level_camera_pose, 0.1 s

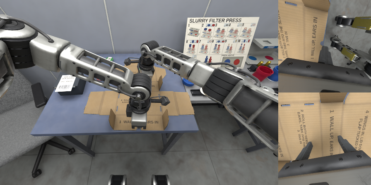R 10 471 425, -16 99 -1, -19 -2 98, 85. L 2 452 189, 0 99 -10, -6 -10 -99, 0. Base. Head 0 52. Camera 518, 0 79 62, 100 0 0
R502618356484599499481498598085 L500613297500599490494490401000 B500500500 E500500

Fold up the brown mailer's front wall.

R500623356482598501498499600085 L508617293500599490500490401000 E499499
